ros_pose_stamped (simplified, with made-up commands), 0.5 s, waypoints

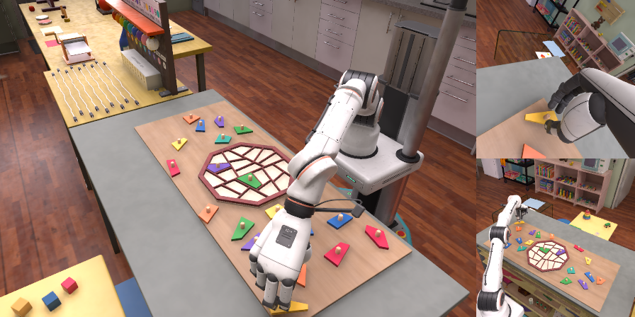R 770 444 63, 0 -1 -100, 88 47 0, 25, tips 21 43 177, 33 89 178, 9 89 178, -14 57 94, -30 56 85. Base. Camera 1097 796 797, -41 -69 -60, -85 52 -1
pose: {position: {x: 0.7698, y: 0.4443, z: 0.0635}, orientation: {x: 0.516, y: 0.856, z: -0.002, w: 0.004}}
gripper: {position: 0.0246}
thumb: {thumb_x: 0.0212, thumb_y: 0.0435, thumb_z: 0.1765}
index: {index_x: 0.0334, index_y: 0.0893, index_z: 0.1781}
middle: {middle_x: 0.0088, middle_y: 0.0894, middle_z: 0.1779}
ring: {ring_x: -0.0137, ring_y: 0.0570, ring_z: 0.0940}
little: {little_x: -0.0300, little_y: 0.0558, little_z: 0.0846}
base: {forward: 0.0000, left: 0.0000, turn_left: 0.000}

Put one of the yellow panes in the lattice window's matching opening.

pose: {position: {x: 0.7707, y: 0.4459, z: 0.0415}, orientation: {x: 0.516, y: 0.856, z: 0.000, w: 0.002}}
gripper: {position: 0.0069}
thumb: {thumb_x: 0.0214, thumb_y: 0.0522, thumb_z: 0.1766}
index: {index_x: 0.0334, index_y: 0.0796, index_z: 0.1782}
middle: {middle_x: 0.0088, middle_y: 0.0796, middle_z: 0.1780}
little: {little_x: -0.0305, little_y: 0.0559, little_z: 0.0842}
base: {forward: -0.0001, left: -0.0001, turn_left: 0.000}
